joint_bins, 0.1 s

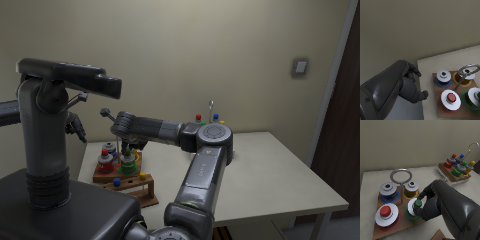R joints 108 4 -95 89 -121 73 -69, 543 143 121, 8 37 -92, 98 -20 0, 10, tips 16 28 124, 16 61 126, 6 45 63, -10 43 56, -22 42 51. L joints 128 71 -106 122 66 -77 100, 505 315 169, 24 -28 -93, -76 -65 0, 29, tips 15 -16 124, 16 -77 126, 6 -44 74, -10 -40 66, -22 -39 60. Torso joints 201. Base. Camera -221 -315 649, 87 28 -41, 32 -95 3

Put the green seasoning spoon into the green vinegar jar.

128 128 128 128 128 128 128 0 127 123 129 127 134 129 128 128 128 128 128 128 128 128 128 127 128 131 135 130 130 128 77 128 128 128 128 128 128 128 128 128 128 128 128 128 128 128 128 128 128 128
